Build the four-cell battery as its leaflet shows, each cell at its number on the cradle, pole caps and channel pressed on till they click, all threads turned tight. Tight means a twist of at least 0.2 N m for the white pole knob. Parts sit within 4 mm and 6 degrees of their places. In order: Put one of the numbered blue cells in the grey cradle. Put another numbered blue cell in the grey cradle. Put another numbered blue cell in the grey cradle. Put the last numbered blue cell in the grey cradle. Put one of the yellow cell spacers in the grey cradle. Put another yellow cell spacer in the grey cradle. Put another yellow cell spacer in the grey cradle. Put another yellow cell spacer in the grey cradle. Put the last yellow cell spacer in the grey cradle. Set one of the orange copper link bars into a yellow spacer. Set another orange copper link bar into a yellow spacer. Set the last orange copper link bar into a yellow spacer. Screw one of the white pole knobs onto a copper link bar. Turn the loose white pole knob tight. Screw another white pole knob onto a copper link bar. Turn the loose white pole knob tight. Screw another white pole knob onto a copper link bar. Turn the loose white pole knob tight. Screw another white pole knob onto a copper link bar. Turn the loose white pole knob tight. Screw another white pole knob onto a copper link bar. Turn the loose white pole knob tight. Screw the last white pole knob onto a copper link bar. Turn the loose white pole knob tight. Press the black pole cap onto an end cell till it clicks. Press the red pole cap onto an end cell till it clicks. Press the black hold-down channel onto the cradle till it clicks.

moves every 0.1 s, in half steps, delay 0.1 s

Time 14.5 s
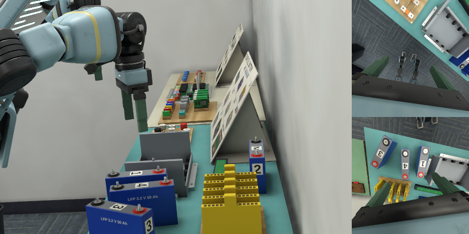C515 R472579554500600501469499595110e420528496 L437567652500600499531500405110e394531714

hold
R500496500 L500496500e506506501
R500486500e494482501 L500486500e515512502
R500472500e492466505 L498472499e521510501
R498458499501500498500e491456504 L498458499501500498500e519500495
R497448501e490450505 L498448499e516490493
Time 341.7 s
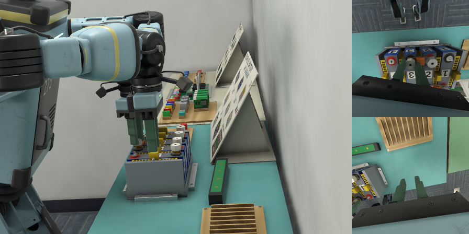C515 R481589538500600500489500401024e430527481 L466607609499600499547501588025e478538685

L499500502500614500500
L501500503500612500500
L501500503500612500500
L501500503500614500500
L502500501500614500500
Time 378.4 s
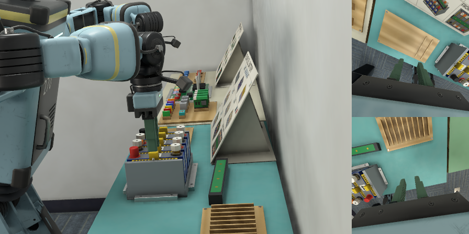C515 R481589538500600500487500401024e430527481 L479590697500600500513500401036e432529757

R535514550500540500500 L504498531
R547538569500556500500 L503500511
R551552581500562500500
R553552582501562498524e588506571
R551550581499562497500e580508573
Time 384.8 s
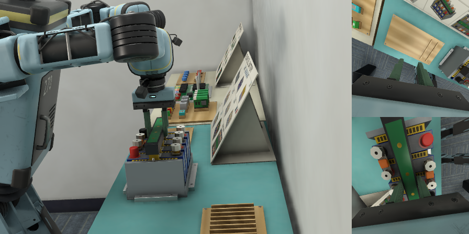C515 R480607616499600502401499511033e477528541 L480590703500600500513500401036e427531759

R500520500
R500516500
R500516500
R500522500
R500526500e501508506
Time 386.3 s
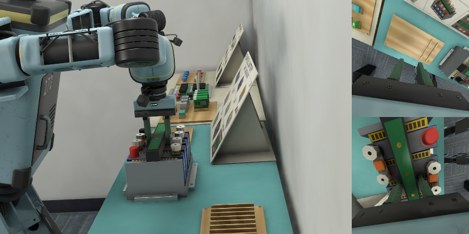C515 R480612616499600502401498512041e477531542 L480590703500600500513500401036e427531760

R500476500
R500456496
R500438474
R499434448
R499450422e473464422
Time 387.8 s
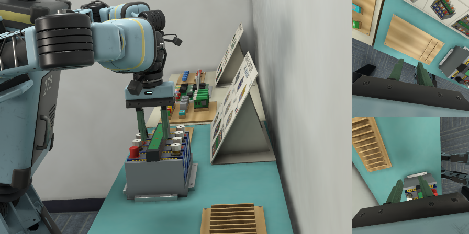C515 R481592561500600501401499511041e448522493 L480590703500600500513500401036e427531760

R500490401
R501492423
R500494446
R501498472
R501500491
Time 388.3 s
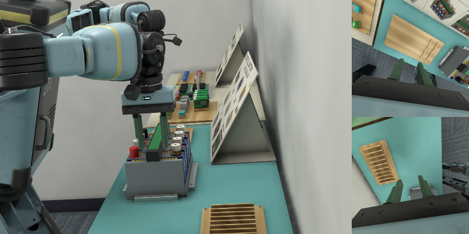C515 R481589539500600500401500511041e430527482 L480589703500600500513500401036e427531759

hold
hold
hold
hold
hold
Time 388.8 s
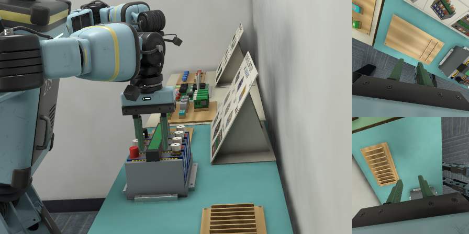C515 R481589537500600500401500511041e430527481 L480589703500600500513500401036e427531759

hold
hold
hold
hold
hold
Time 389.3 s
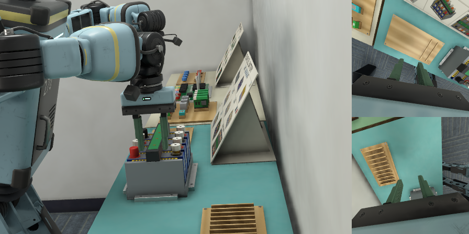C515 R481589537500600500401500511041e430527481 L480589703500600500513500401036e427531759

done
